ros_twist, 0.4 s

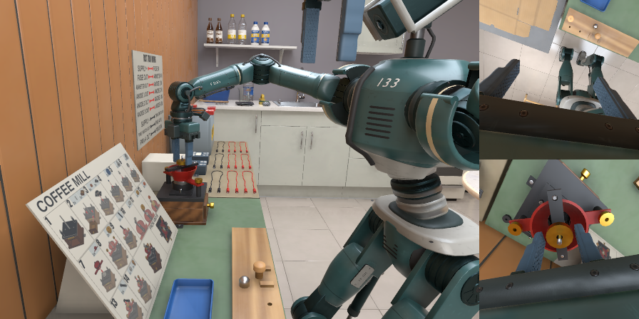R 543 -316 947, 0 0 -100, -69 73 0, 45. L 350 261 1249, 0 0 -100, 0 -100 0, 110. Base. Camera 533 688 1224, -16 -95 -26, -99 16 3

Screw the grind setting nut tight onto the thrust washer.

right_twist: {linear: {x: 0.001, y: 0.001, z: 0.001}, angular: {x: -0.01, y: 0.00, z: 0.72}}
right_gripper: {position: 0.045}
left_twist: {linear: {x: 0.000, y: 0.000, z: 0.000}, angular: {x: 0.00, y: 0.00, z: 0.00}}
left_gripper: {position: 0.110}
cmd_vel: {linear: {x: 0.000, y: 0.000}, angular: {z: 0.000}}
